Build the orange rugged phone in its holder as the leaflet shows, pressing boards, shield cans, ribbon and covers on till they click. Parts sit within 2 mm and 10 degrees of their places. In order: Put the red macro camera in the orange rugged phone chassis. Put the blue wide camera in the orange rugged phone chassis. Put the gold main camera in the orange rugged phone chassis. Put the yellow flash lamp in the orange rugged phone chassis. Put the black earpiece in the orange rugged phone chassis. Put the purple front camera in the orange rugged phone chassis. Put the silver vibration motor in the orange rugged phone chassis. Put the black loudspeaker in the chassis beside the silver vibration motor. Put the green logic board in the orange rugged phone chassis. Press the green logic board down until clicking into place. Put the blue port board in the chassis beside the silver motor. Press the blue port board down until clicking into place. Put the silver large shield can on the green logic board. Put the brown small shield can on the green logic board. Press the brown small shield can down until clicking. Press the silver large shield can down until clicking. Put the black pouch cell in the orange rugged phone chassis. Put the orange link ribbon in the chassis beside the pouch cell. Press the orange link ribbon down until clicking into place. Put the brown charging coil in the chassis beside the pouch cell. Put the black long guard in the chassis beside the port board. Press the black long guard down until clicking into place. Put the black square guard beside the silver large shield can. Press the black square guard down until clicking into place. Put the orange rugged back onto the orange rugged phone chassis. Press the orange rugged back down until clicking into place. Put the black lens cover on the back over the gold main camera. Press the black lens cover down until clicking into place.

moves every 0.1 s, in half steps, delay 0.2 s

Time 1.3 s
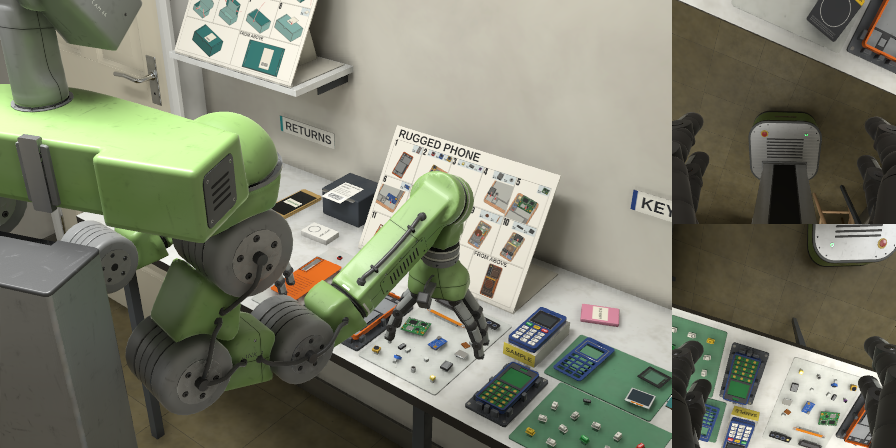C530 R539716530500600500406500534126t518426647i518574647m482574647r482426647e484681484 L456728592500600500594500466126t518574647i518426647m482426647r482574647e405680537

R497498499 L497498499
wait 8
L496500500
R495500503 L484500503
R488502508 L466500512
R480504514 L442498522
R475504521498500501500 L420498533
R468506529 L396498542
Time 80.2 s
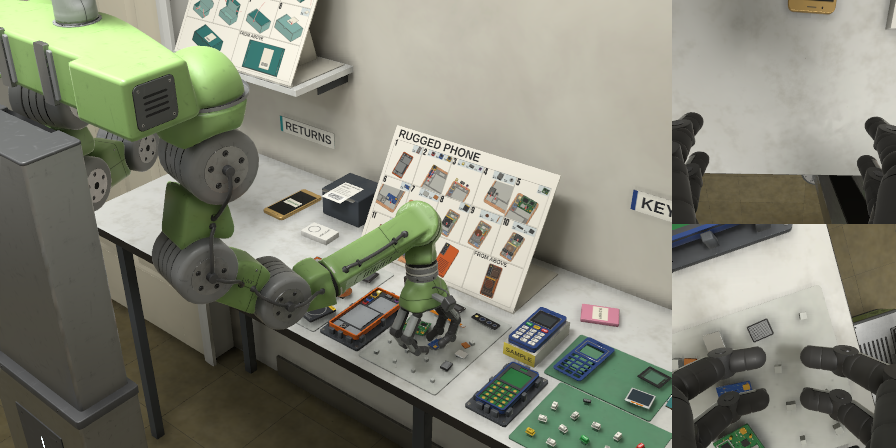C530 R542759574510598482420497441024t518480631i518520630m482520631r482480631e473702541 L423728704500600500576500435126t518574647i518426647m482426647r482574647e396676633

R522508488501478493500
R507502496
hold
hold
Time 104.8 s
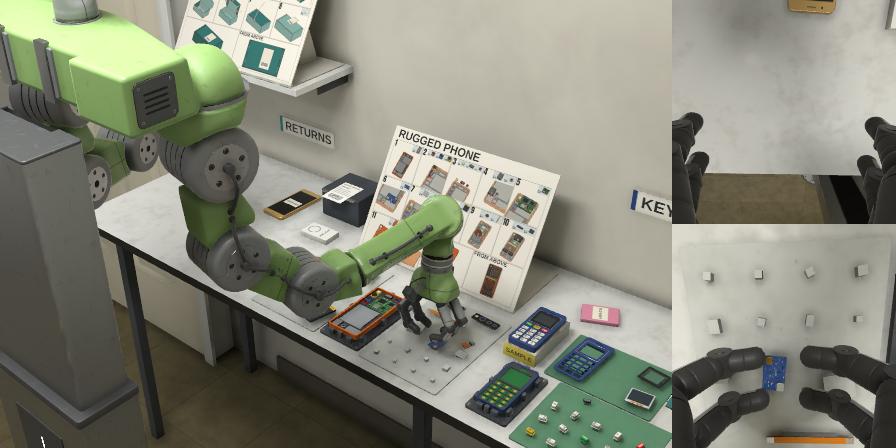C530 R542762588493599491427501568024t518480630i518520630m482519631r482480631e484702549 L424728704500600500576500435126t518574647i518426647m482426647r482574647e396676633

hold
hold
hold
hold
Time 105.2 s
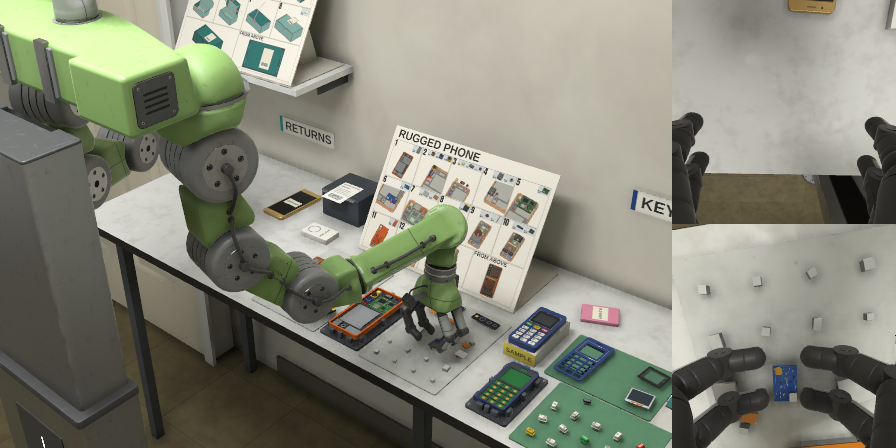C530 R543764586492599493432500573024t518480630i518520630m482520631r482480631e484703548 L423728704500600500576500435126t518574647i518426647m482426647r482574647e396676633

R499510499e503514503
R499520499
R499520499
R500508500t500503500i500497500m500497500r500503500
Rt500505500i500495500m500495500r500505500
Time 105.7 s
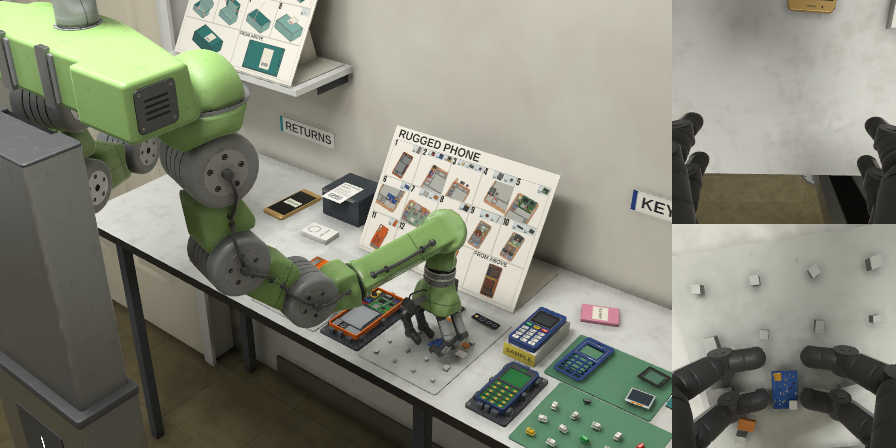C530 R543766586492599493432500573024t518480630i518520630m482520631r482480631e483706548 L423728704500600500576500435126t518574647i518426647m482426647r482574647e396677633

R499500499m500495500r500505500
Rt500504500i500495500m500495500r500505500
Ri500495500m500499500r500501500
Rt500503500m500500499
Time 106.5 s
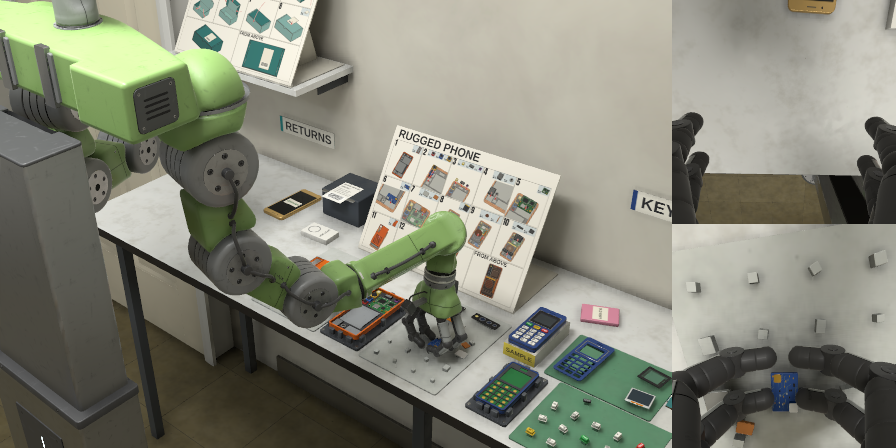C530 R543767587492599493432500573007t518488630i518511630m482516631r482484631e484706548 L423728704500600500576500435126t518574647i518426647m482426647r482574647e396677633

Rm500489495
hold
hold
hold
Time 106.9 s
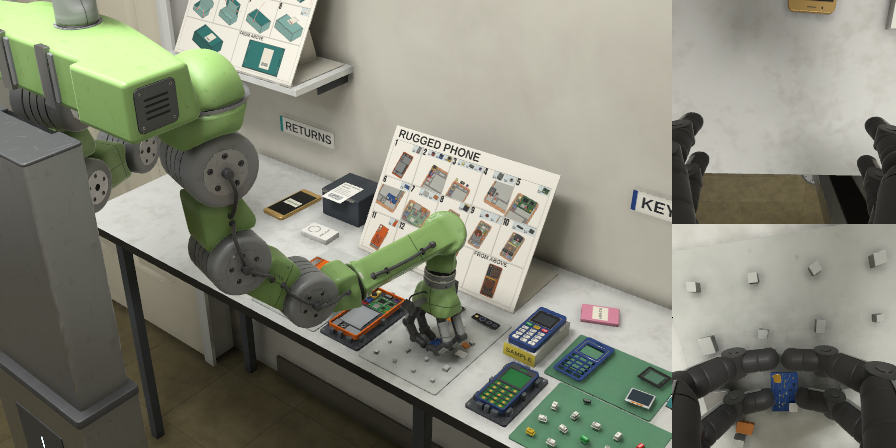C530 R543767587492599493432500573000t518490628i518506627m482516631r482484631e484706548 L423728704500600500576500435126t518574647i518426647m482426647r482574647e396677633

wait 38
R499492499
R497482497499498501500
R489470500500488500500
R477466504501474501500
R465474508506454503500
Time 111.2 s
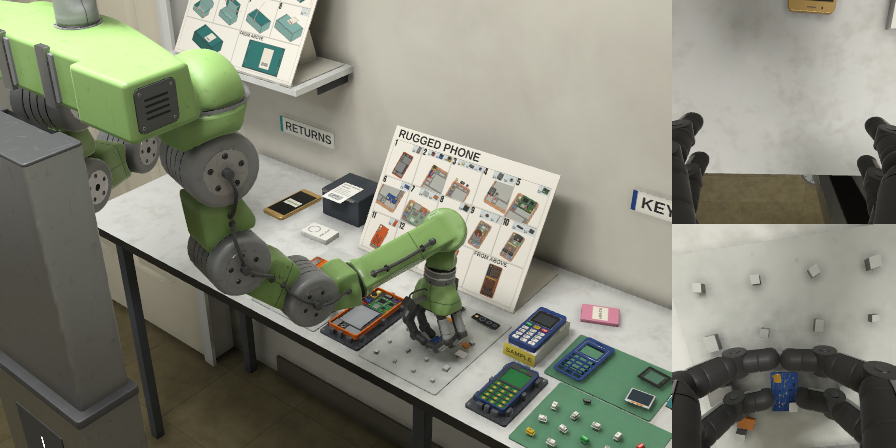C530 R542765586492599492431500572000t518490628i518505627m482516631r482484631e484705548 L424728704500600500576500435126t518574647i518426647m482426647r482574647e396677633

R452488510507436504500
R442496512507424507500
R441498513506416508500
R438500513506414511500
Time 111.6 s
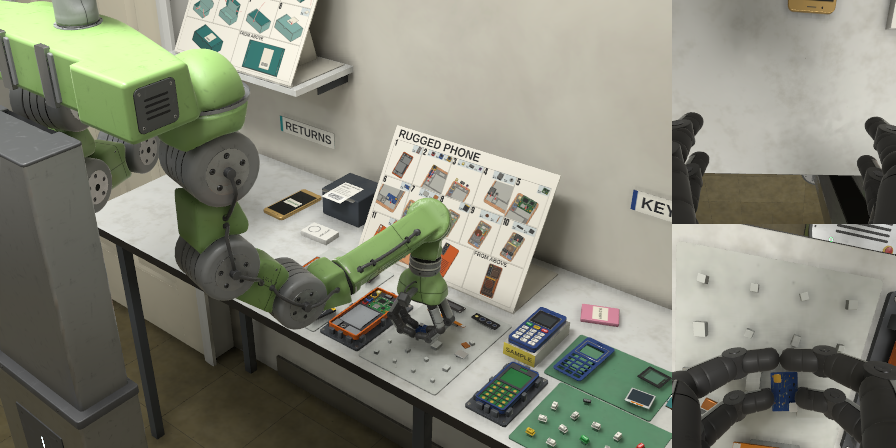C530 R534761588493600494410496543000t518490628i518505627m482516631r482484631e479705546 L423728704500600500576500435126t518574647i518426647m482426647r482574647e396677633

R438500513505414513500
R437500515503414511500
R438500513502414510500
R441500513500418511500
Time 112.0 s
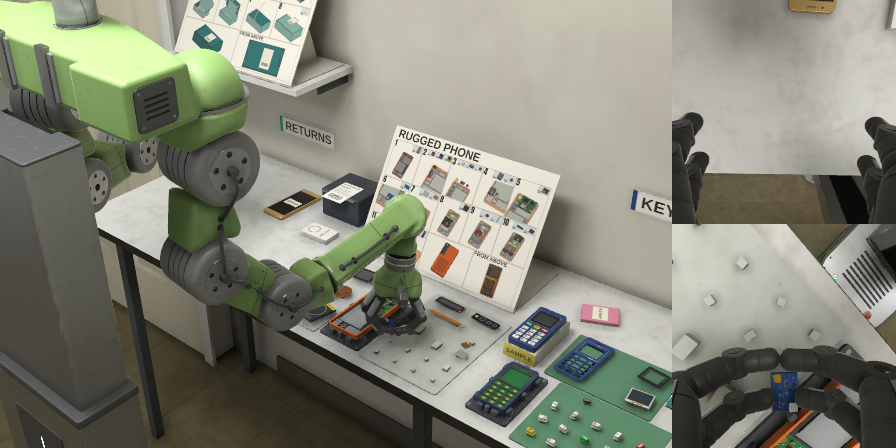C530 R522761592490599492402488483000t518490628i518505627m482516631r482484631e472705544 L423728704500600500576500435126t518574647i518426647m482426647r482574647e396677633

R447500513499426510500
R458506510497444509500
R470510505497462506500
R486508500500480503500
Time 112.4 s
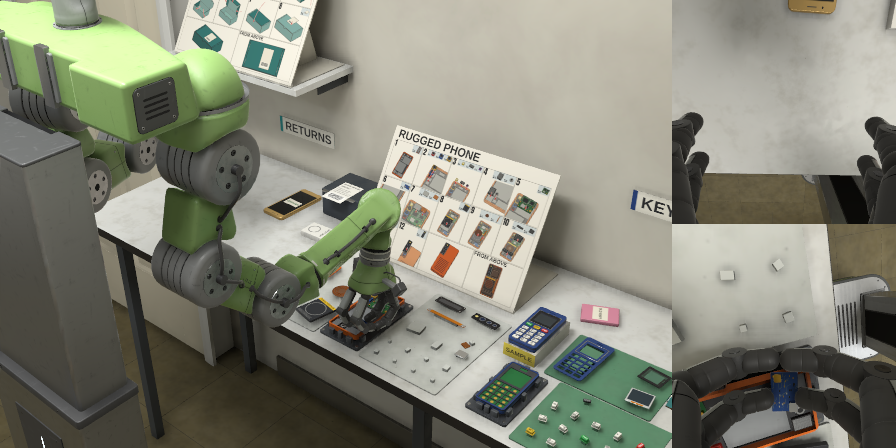C530 R510761595490598485427483434000t518490628i518505627m482516631r482484631e468703544 L423728704500600500576500435126t518574647i518426647m482426647r482574647e396677633

R496502499
hold
hold
hold
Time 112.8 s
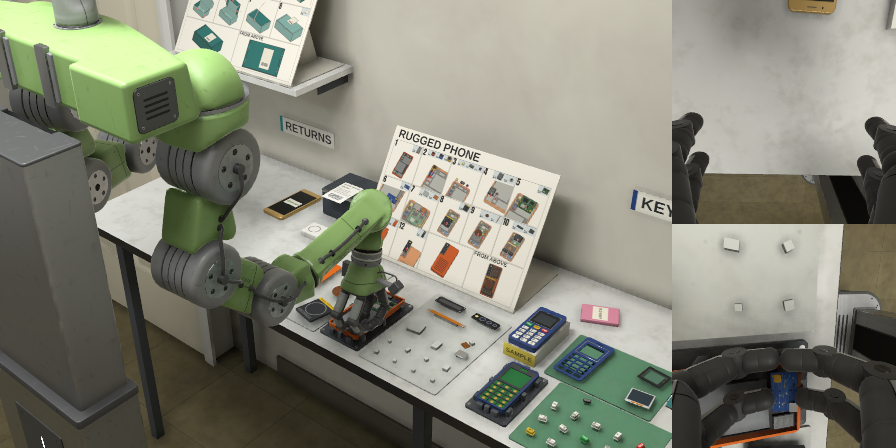C530 R508762595490598484437481425000t518490628i518505627m482516631r482484631e467703544 L423728704500600500576500435126t518574647i518426647m482426647r482574647e396677633

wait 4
R499504499
R499508499499500499500
R497508497
R497506497
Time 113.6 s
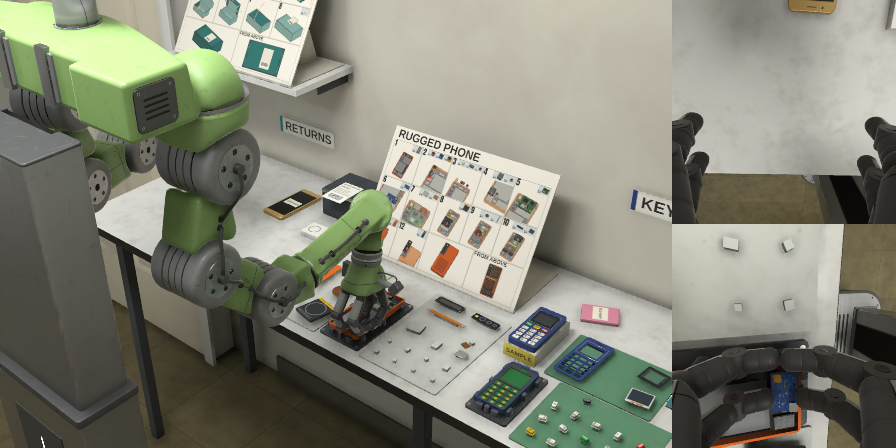C530 R508763595490598484436481425000t518490628i518505627m482516631r482484631e467703544 L423728704500600500576500435126t518574647i518426647m482426647r482574647e396677633

R497506497
R499504499
R501502499
R504502498m500490495
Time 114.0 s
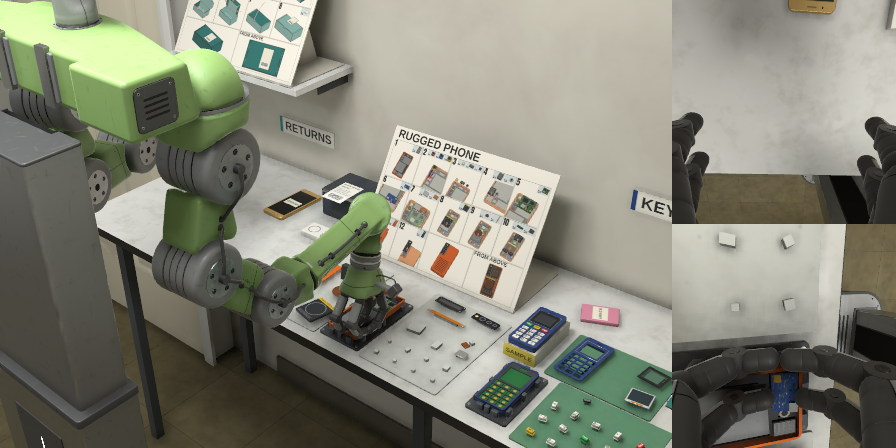C530 R507765595490598483436481426000t518490628i518505627m482516631r482484631e467703544 L423728704500600500576500435126t518574647i518426647m482426647r482574647e396677633

Rt500498500i500503501m500493496r500507496
Rt500495501i500509503m500498498r500502498
R501500499t500493502i500512503m500502499r500498499
Rt500494502i500510503m500502500
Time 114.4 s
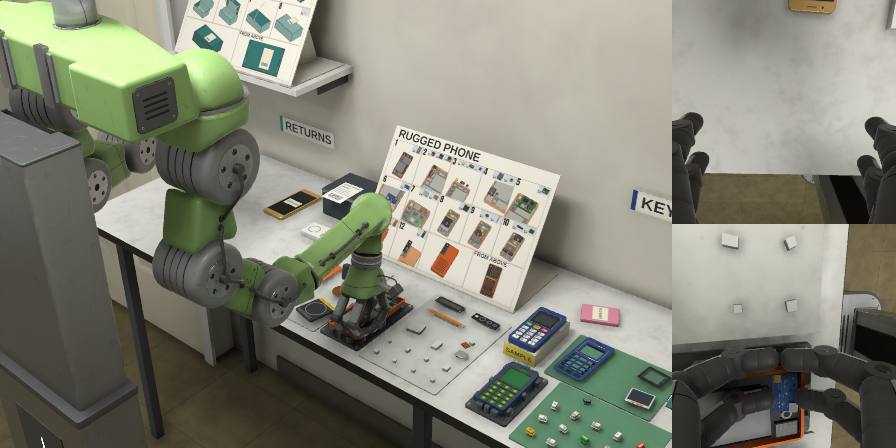C530 R508765595490598483436481425002t518489628i518507627m482516631r482484631e467703544 L423728704500600500576500435126t518574647i518426647m482426647r482574647e396677633

Rm500503500r500497500
Rm500501500r500499500
hold
hold
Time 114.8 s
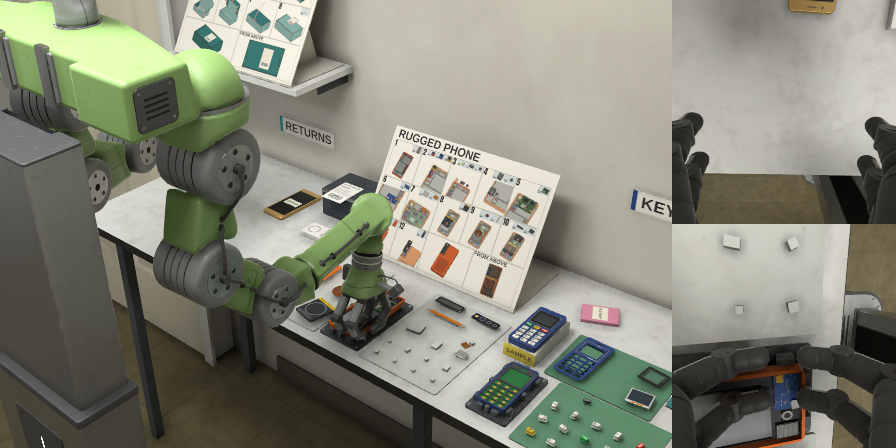C530 R508765595490598483436481425020t518482630i518518630m482518630r482482630e467703545 L423728704500600500576500435126t518574647i518426647m482426647r482574647e396677633

R500494497
R500486497t500498500i500503500m500503500r500498500
R499480499t500495500i500506500m500506500r500494500
R499476499t500495500
R499476499
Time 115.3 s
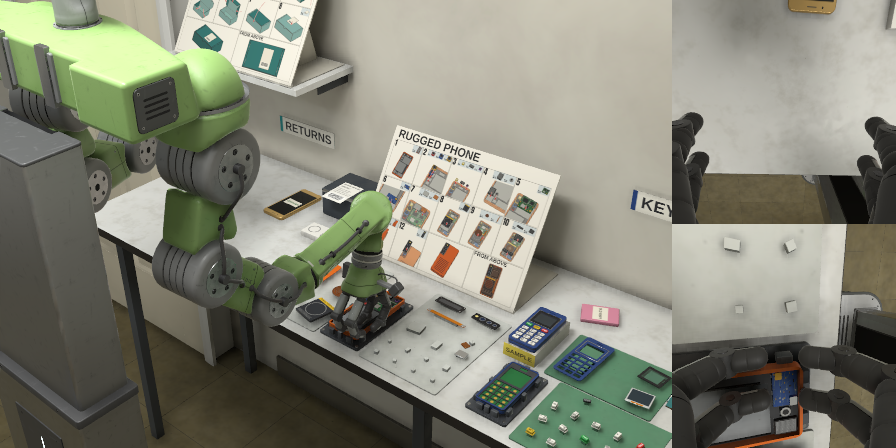C530 R508763595490598483436481425023t518481630i518519630m482519630r482481630e467703544 L423728704500600500576500435126t518574647i518426647m482426647r482574647e396677633

R500476497r500499500
hold
R500494497
hold
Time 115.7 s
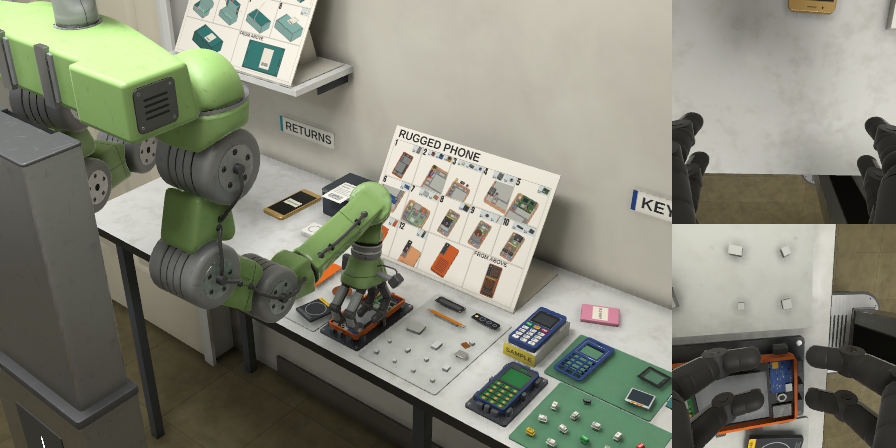C530 R508758595490598483436481425032t518476630i518524631m482524630r482476630e467701544 L423728704500600500576500435126t518574647i518426647m482426647r482574647e396677633

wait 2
R499490499
R499482499t500497500i500503500m500502500r500497500
R500482500501498499500t500492500i500508500m500508500r500492500
R501486501501498496500t500489506i500513508m500513508r500487508
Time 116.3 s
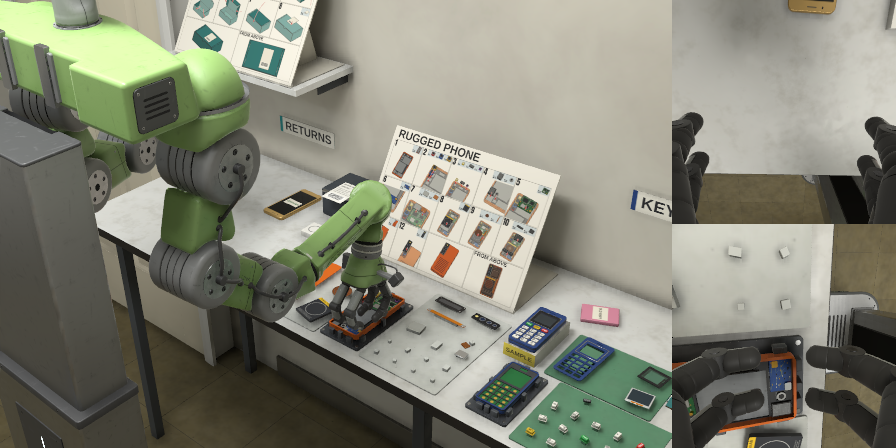C530 R508758595490598483436481426032t518476630i518524631m482524630r482476630e467701545 L423728704500600500576500435126t518574647i518426647m482426647r482574647e396677633

R503492503503500491500t500487512i500516515m500517515r500483515
R503496506505500488500t500486514i500514514m500514514r500485514
R504500507507500484500i500508508m500508508r500492508
R507498510508500480500
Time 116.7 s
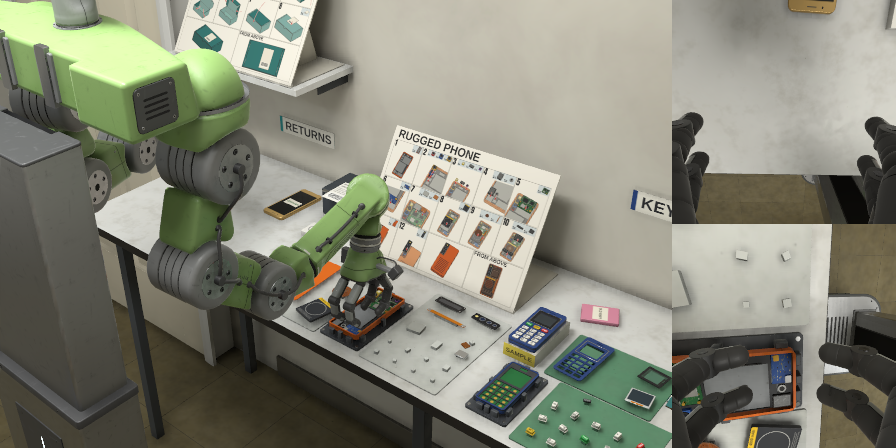C530 R508755596494598484436484425057t518464637i518537639m482537639r482463639e467700544 L423728704500600500576500435126t518574647i518426647m482426647r482574647e396677633

R509500511508498480500
R508498512508498480500t500499500
R506500511508498480500
R507500510508498480500
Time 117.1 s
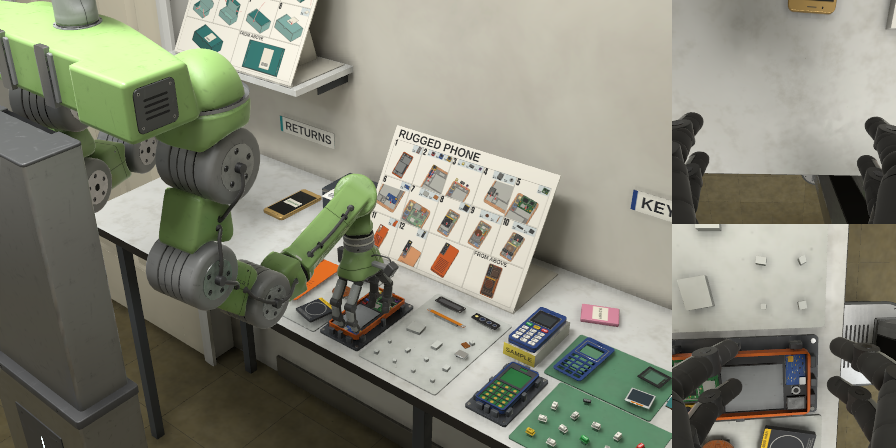C530 R510755598506599489435495424074t518455647i518545647m482546646r482454647e464703542 L423728704500600500576500435126t518574647i518426647m482426647r482574647e396677633

R509500511508496480500
R507500510508496480500
R506500508506496481500
R504500507505498486500
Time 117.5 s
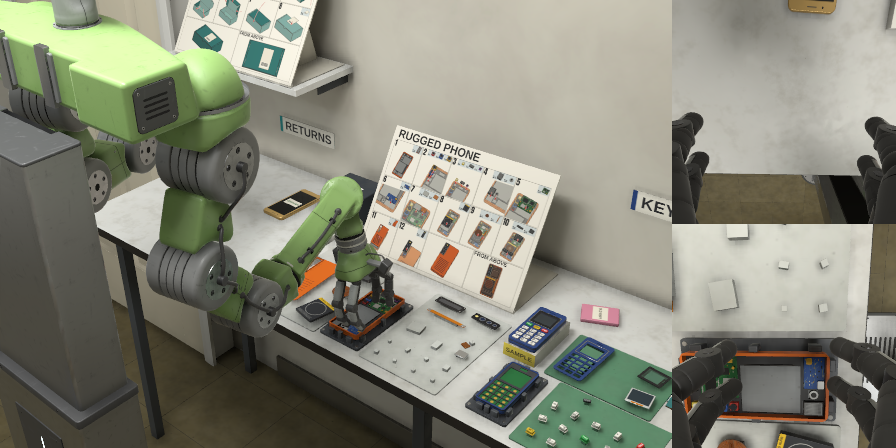C530 R512755601520598494437509423075t518454646i518545647m482545646r482455647e461705539 L423728704500600500576500435126t518574647i518426647m482426647r482574647e396677633

R503504506505498488500
R503510503
R501514501501500496500
R501514499
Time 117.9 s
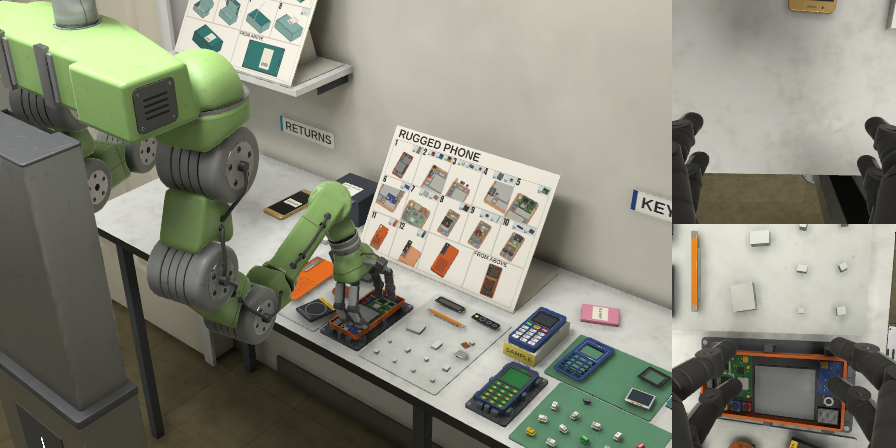C530 R514755603531595499440519422075t518454646i518545647m482545646r482455647e459707536 L423728704500600500576500435126t518574647i518426647m482426647r482574647e396677633

R500512497
R500512497
R500520497
R498528496
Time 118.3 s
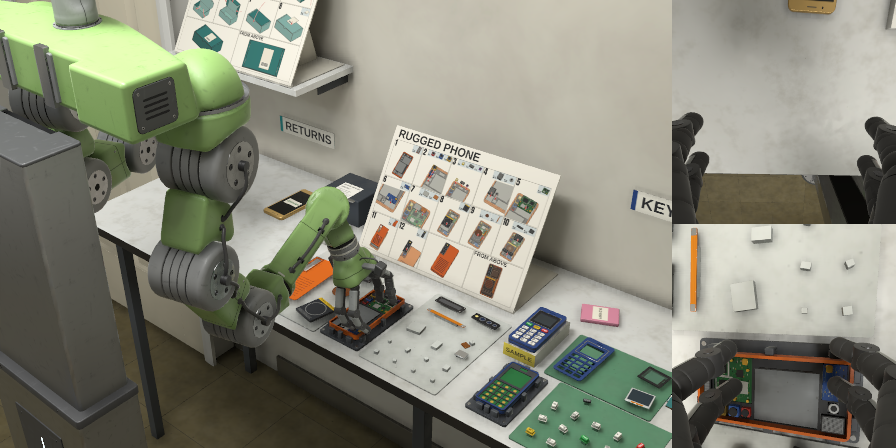C530 R514758604533594499440520422075t518454646i518545647m482546646r482455647e459708536 L423728704500600500576500435126t518574647i518426647m482426647r482574647e396677633

R498536496
R498540496m500500503
R500540497
R499536499503502497500m500501506
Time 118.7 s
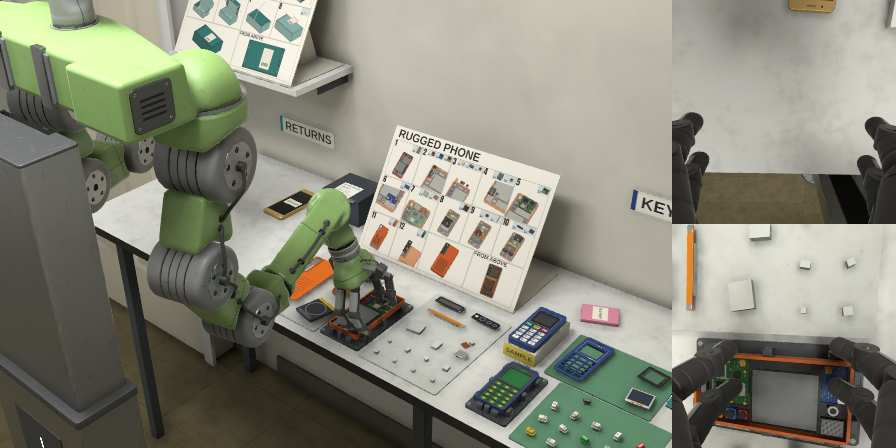C530 R514759604532595499441519422075t518454646i518545647m482545644r482455647e459708537 L423728704500600500576500435126t518574647i518426647m482426647r482574647e396677633

R499520499
R500502497m500502507
R500480497
R500462497m500504503
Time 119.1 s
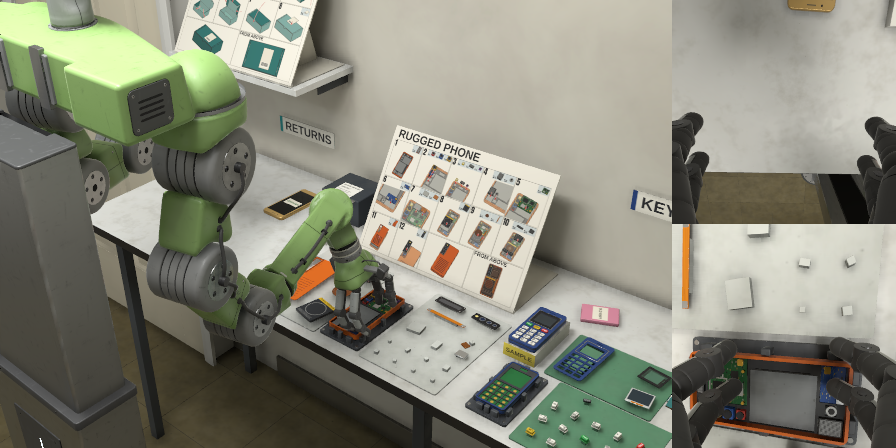C530 R514759603530595498441517421075t518454646i518545647m482544644r482455647e460708538 L423728703500600500576500435126t518574647i518426647m482426647r482574647e396677633

R500464497m500502500
Rm500499498
Rm500499497
Rm500499498
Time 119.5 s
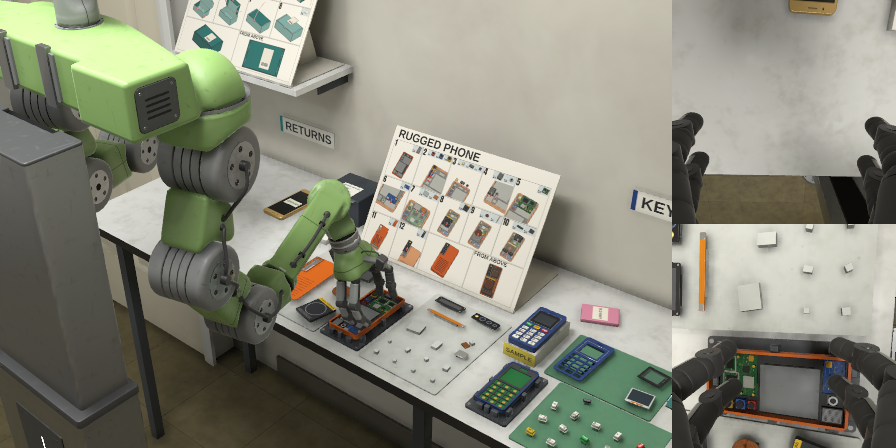C530 R514753604532595499440519422075t518454646i518545647m482547649r482455647e459707537 L424728705500600500576500435126t518574647i518426647m482426647r482574647e396677633

hold
R500500500
hold
hold
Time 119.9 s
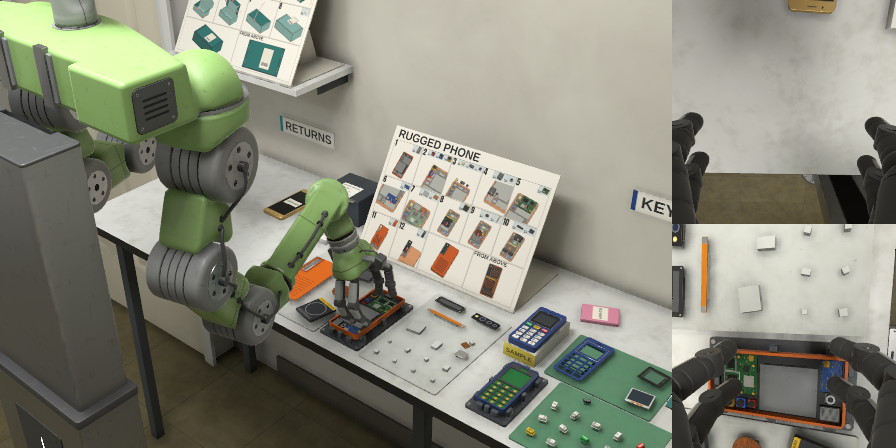C530 R514753604533595499440520422075t518454646i518545647m482545647r482455647e459707536 L423728704500600500576500435126t518574647i518426647m482426647r482574647e396677633

R504498493t500503498i500497498m500498498r500503498
R514498488500500503500t500508493i500492491m500492491r500508491
R526498484499500504500t500511488i500487484m500487484r500513484
R535500480499502504500t500512487i500489487m500489487r500511487
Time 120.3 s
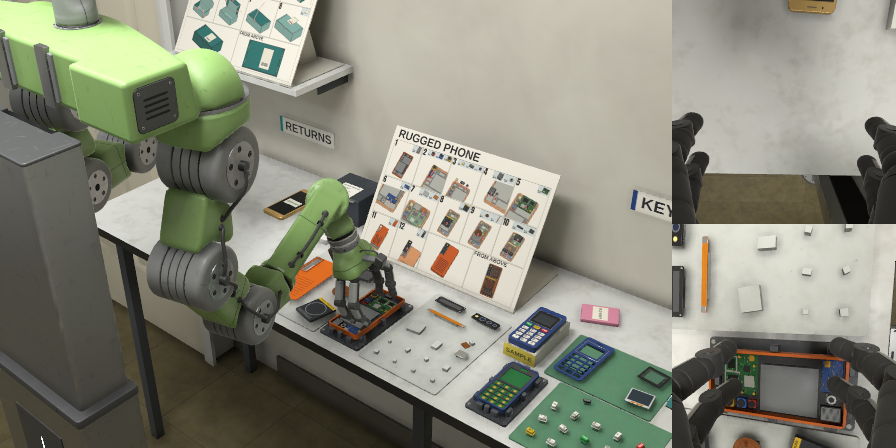C530 R514753603533595499440520422073t518455646i518544646m482545646r482455646e459707536 L423728704500600500576500435126t518574647i518426647m482426647r482574647e396677633

R544500473499502507500t500509491i500490492m500490492r500510492
R553498467499502507500i500490498m500490498r500510498
R557498466497502509500i500489499m500490499r500511499
R557500466497502509500t500503499i500495500m500495500r500505500
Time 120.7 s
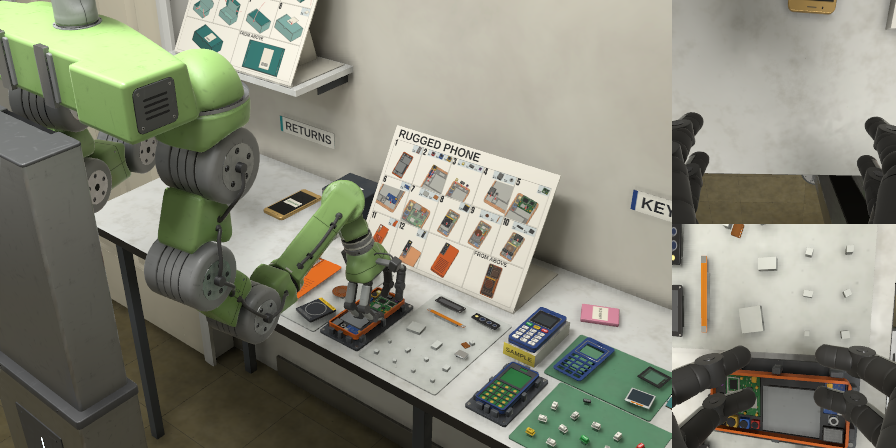C530 R521753600529596498439517423044t518470632i518530631m482530631r482470631e461706537 L423728704500600500576500435126t518574647i518426647m482426647r482574647e396677633

R558498467499502507500t500506500i500495500m500495500r500505500
R555498467499502507500t500506500m500496500
R555498467497500509500t500504500i500497500r500503500
R555498467497500509500t500504500
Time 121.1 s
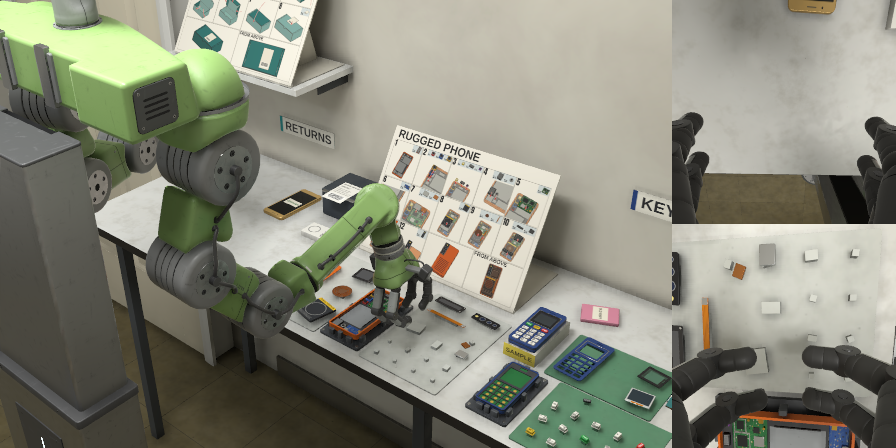C530 R533753593523597497437512423030t518474631i518521631m482521631r482479631e466705540 L423728704500600500576500435126t518574647i518426647m482426647r482574647e396677633

R557500466499502507500t500504500
R557506466499502507500t500501499i500497499m500497499r500503499
R555522467497502509500t500501500i500499500m500499500r500501500
R554536468497502509500t500501499i500498499m500498499r500502499
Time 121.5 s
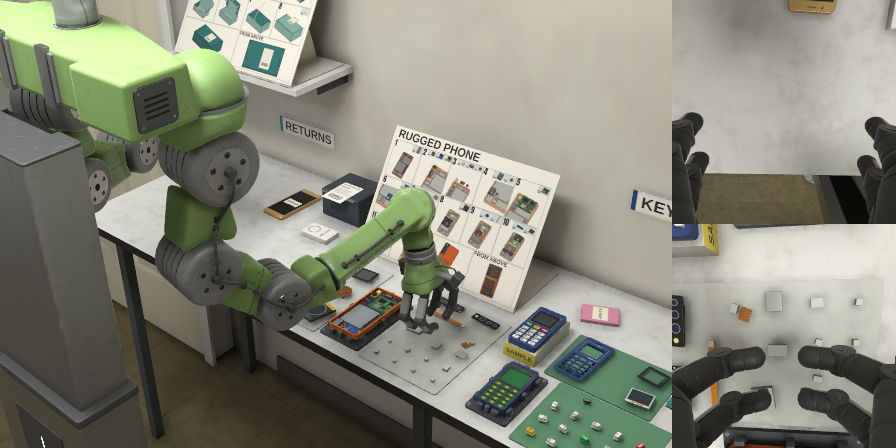C530 R545753586516599495436507424022t518480631i518518631m482518631r482482630e474703543 L423728704500600500576500435126t518574647i518426647m482426647r482574647e396677633

R547538470497500506500t500502500i500501500m500501500r500499500
R540532475499500504500
R528524482500500503500
R517518488r500499501
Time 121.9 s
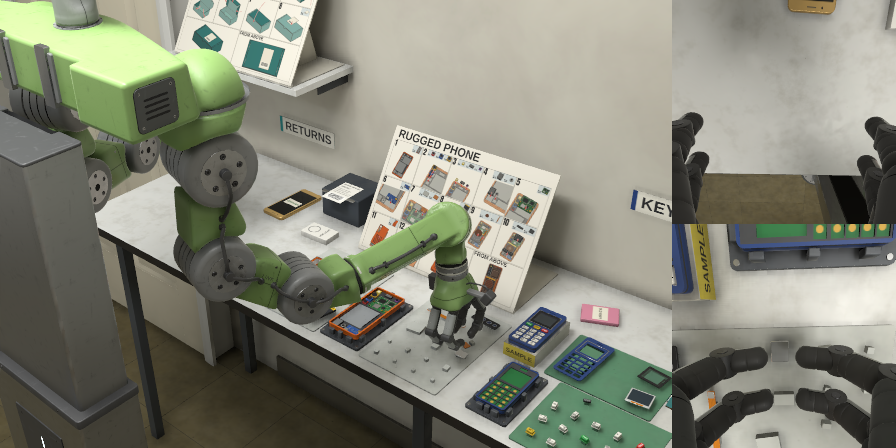C530 R556759580510599494435501424019t518482630i518516630m482516630r482484630e483701545 L424728704500600500576500435126t518574647i518426647m482426647r482574647e396677633

R507510493500500500500
hold
hold
hold
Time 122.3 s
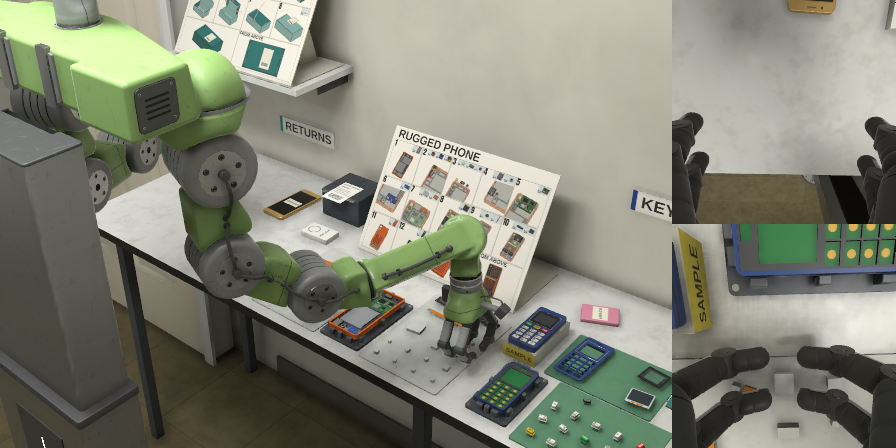C530 R560764577508599493435500424019t518482630i518517630m482517630r482482631e487701545 L424728704500600500576500435126t518574647i518426647m482426647r482574647e396677633

hold
R497508500500502500500
R497518500500504500500
R497518500
R500510500t500503501i500498501m500498501r500503500
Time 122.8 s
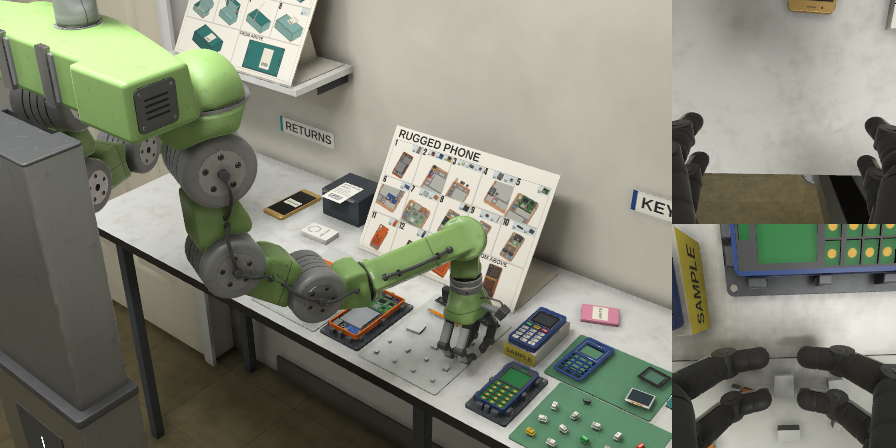C530 R560765577508599493434500425019t518482630i518517630m482517630r482482631e487701545 L423728704500600500576500435126t518574647i518426647m482426647r482574647e396677633

Rt500505501i500496501m500496501r500505500
R499502499t500505500i500495500m500495500r500505500
Rt500504500i500495500m500495500r500505500
Rt500503500i500495500m500499500r500501500
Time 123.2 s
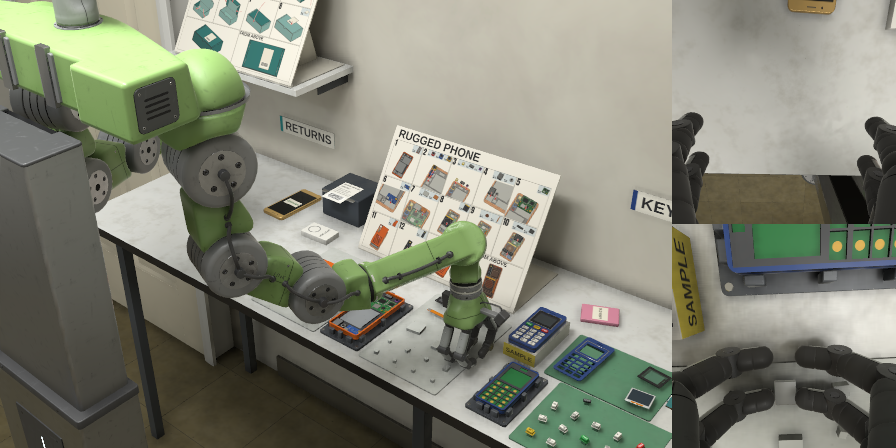C530 R560767578508599493434500425013t518486631i518515631m482515631r482485631e487702545 L424728704500600500576500435126t518574647i518426647m482426647r482574647e396677633

Rt500503500i500495500
R499500499t500504500i500495500
Rt500504499i500495499
Rt500504499i500496499
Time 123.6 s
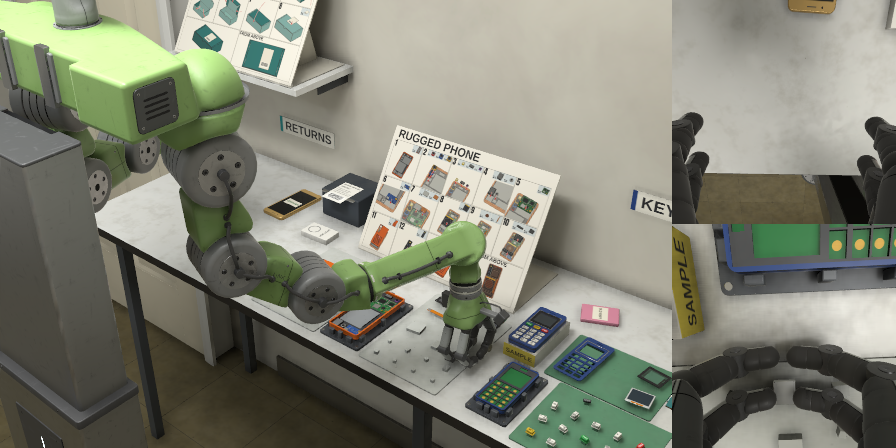C530 R560767578508599493434500425003t518490631i518509631m482514631r482486631e487702545 L423728704500600500576500435126t518574647i518426647m482426647r482574647e396677633

Rt500502500i500499500m500499499r500501499
Rt500500499i500497498m500495498r500505498
Rm500496498r500504498
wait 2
R499490499
R497480500
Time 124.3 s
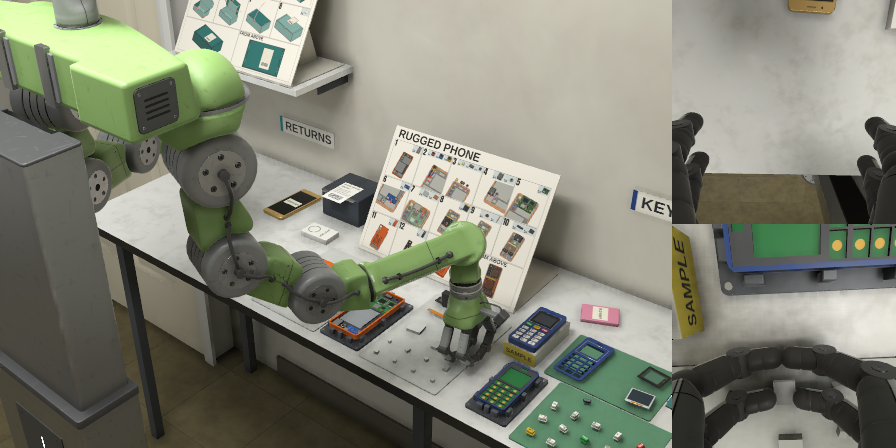C530 R560767578508599493434500425000t518492630i518506630m482514631r482486631e487702545 L423728704500600500576500435126t518574647i518426647m482426647r482574647e396677633

R490470507
R479468519
R469476534
R456490550
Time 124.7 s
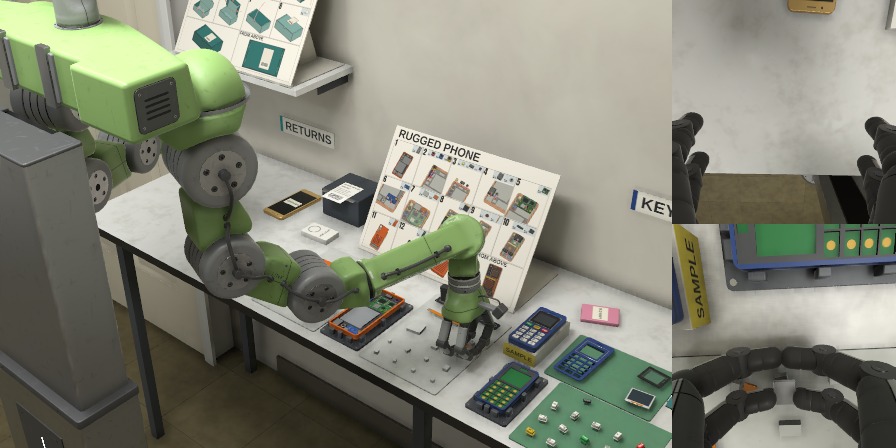C530 R559763579508599493433500425000t518492630i518506630m482514631r482486631e486701545 L424728704500600500576500435126t518574647i518426647m482426647r482574647e396677633

R441498566
R432500579500498500500
R426500582
R426500582
